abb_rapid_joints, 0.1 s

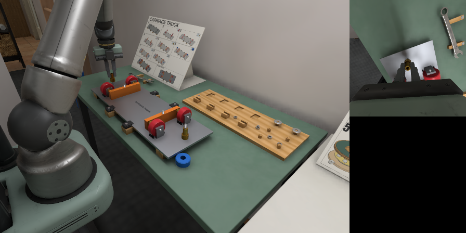R joints -23 35 39 98 -26 56 -5, 371 411 58, 0 0 -100, 97 -24 0, 14. Torso joints 476. Base. Camera 27 -465 423, 53 65 -55, 78 -62 1
MoveAbsJ [-22.6,35.0,39.2,98.1,-25.8,56.3,-4.8], vmax, fine, tool0;
g_MoveTo 13.5;
Set_torso [476.0];
Set_base [0.0,0.0,0.0];

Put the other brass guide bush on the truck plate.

MoveAbsJ [-23.2,36.3,38.3,99.0,-26.8,54.2,-4.0], vmax, fine, tool0;
g_MoveTo 7.6;
